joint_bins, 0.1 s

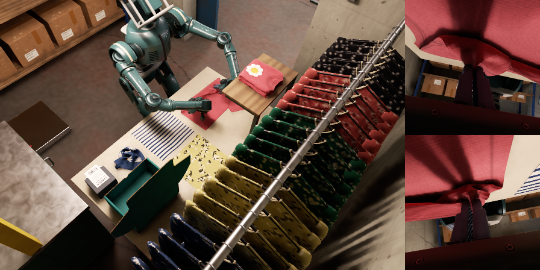R joints 76 14 -95 66 120 -107 55, 377 -61 38, -76 0 -65, -1 -100 0, 4. L joints 84 21 -108 57 125 -112 36, 426 174 50, -77 1 -64, 0 -100 -1, 4. Torso joints 346. Base. Camera 1178 -892 1501, -33 42 -84, 76 65 3

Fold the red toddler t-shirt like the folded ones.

126 129 128 129 129 128 129 6 129 130 127 133 130 128 130 3 132 128 128 128
